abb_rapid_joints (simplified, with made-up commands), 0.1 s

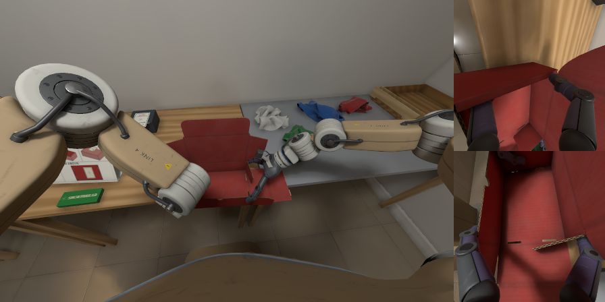R joints 79 45 -106 103 -31 11 156, 364 -117 855, 0 69 -73, 98 -14 -13, 126, tips 0 -85 138, 0 83 140. L joints 99 -15 -129 113 -77 -38 47, 390 89 863, 64 3 -77, 77 4 64, 62, tips 0 42 146, 0 -37 146. Torso joints 507. Base. Head -7 51. Camera 95 -12 1371, 63 -8 -77, -12 -99 0
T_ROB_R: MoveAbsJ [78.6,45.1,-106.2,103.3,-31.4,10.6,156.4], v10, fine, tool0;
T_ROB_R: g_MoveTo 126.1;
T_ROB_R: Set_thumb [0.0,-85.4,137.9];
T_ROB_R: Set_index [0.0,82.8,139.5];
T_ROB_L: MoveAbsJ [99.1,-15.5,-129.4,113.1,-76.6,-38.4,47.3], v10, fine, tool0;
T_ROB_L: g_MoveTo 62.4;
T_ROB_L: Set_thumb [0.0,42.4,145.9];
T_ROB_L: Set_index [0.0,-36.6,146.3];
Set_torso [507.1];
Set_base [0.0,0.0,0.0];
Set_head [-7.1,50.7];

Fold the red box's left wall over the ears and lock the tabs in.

T_ROB_R: MoveAbsJ [78.5,45.4,-106.3,103.3,-31.5,10.7,156.1], v30, fine, tool0;
T_ROB_R: Set_thumb [0.0,-69.2,144.9];
T_ROB_R: Set_index [0.0,52.9,148.4];
T_ROB_L: MoveAbsJ [98.3,-14.6,-129.9,112.0,-75.3,-38.2,45.5], v50, fine, tool0;
T_ROB_L: g_MoveTo 47.4;
T_ROB_L: Set_thumb [0.0,37.0,145.9];
T_ROB_L: Set_index [0.0,-36.2,146.4];
Set_base [0.0,0.1,0.0];
